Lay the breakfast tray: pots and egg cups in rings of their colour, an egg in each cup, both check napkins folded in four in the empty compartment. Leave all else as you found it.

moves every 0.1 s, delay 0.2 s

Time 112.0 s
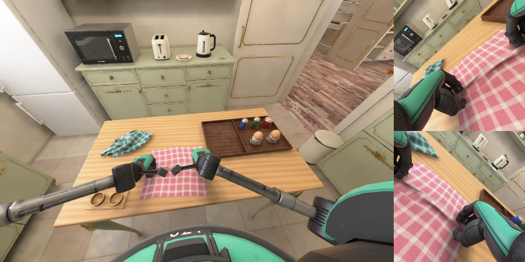C548 R503638320499600502481498598016t516536621i521565624m504569624r488568622l472570609e587597260 L452638313500600502508502400019t515468623i521435624m504433625r488437621l473435609e385566243 E492546

R501503500i500507502 Lt501499500
R500500501i500508502m500503502 L500500501
Rt499489502i500504501 L500500501
Rt500490501m499502501 Lt500499500
Rt500492501i500500499 Ll500501500
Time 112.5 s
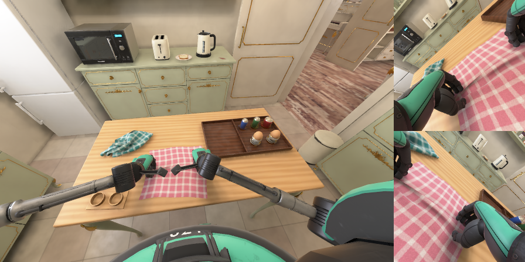C548 R503638321499600502481498598030t515526624i521571626m504571626r487572622l473574609e587596260 L452638313499600502509502400019t515468623i521435624m504433625r488438621l473435609e385566243 E492546

Ri500499499
Rt500499501i500498500m500499500r500496500l500497500 Lt500497499i500501500m500501500
R500503499t501509499i500495500m501496499r500494500l500494500 L500502500
Rt501517496i500491498m501494498
Rt502521495i500490498m500493498r500496500l500495500 L500503500t500499500r500501500
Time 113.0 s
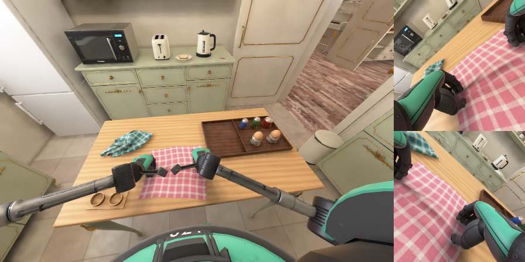C548 R503638321499600502481498598033t515522625i521570625m504571626r487569622l473571610e587597260 L452638313499600503509503400016t516466623i521436624m504434625r488438621l472436609e385566243 E492546

Rt501513497r500497500 L500504500
Rt499489503i500505502m500502501r500502500l500503500
R500502500t499487504i500505502m500502502r500502500l500502500 Lt500497500i500502500m500501500
R500503501i500506502 L500503500t501495499i500503500
Rt500495502i500502501m500501501r500498500l500497500 Lt501491498i500505499m500503500l500501500
